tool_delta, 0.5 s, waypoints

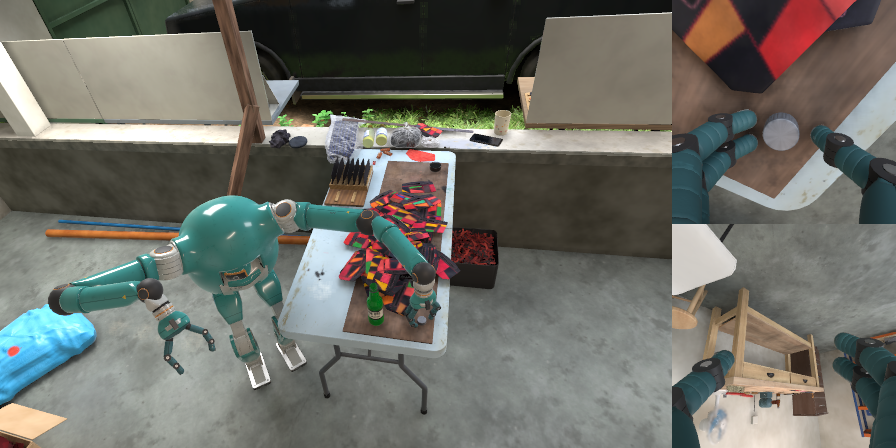R -531 1079 697, 47 71 -52, 74 0 67, 85, tips 0 -52 146, 12 50 147, -12 50 147. L 159 1289 930, 0 100 -1, 96 0 29, 45, tips 0 32 145, 12 -31 146, -12 -30 146. Base. Camera 1312, -7 66 75, 99 11 0

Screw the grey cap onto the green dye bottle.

R500500500500500500501t500500500i500501500m500500500 L500500500500500500489t500493500i500508500m500508500
